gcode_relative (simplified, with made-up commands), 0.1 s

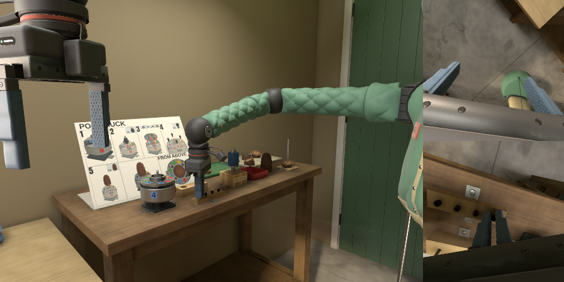R 757 -24 33, 0 0 -100, 0 100 0, 9. L 705 567 295, 0 0 -100, 0 -100 0, 110. Base. Camera 447 827 350, 30 -94 -16, -95 -30 -1

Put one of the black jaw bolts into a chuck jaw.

T1 G91 G1 X0.4 Y-0.1 Z1.2 A0.0 B0.0 C0.0 S0.0
